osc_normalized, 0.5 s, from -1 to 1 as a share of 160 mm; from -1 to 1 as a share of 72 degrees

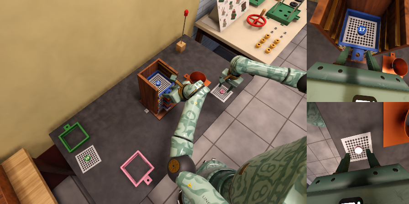R 436 -384 65, -1 0 -100, 100 0 -1, 48. L 602 -51 202, 65 0 -76, -1 -100 -1, 50. Base. Camera 344 296 895, 35 -32 -88, -69 -72 -1

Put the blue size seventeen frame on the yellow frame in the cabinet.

[-0.010, -0.030, -0.032, 0.003, 0.001, 0.007, 0.12, -0.162, 0.042, 0.100, -0.005, 0.019, 0.006, 0.08, 0.000, 0.000, 0.000]
